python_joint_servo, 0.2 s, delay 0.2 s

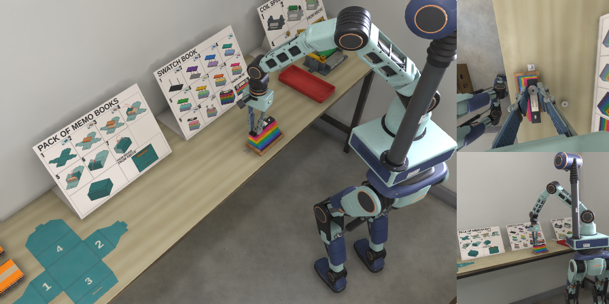R joints -70 41 -26 100 25 44 92, 347 399 99, -1 1 -100, 87 50 0, 23. Torso joints 384. Base. Camera -642 998 1292, 59 -29 -76, -45 -89 -1
arm.servo_j([-1.229, 0.721, -0.451, 1.747, 0.442, 0.770, 1.602])
arm.gripper.move(0.023)
torso.move(0.384)
base.move(0.000, 0.000, 0.000)

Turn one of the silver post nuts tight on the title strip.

arm.servo_j([-1.291, 0.748, -0.536, 1.749, 0.523, 0.792, 1.902])
arm.gripper.move(0.039)
